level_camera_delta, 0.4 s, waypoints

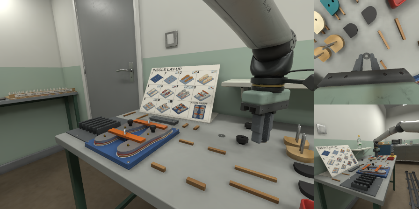R 263 172 348, 0 100 0, -92 0 -40, 22. Base. Camera 222, -1 22 98, 100 3 0

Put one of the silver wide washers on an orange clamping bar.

R431454548500500500495 B500500500
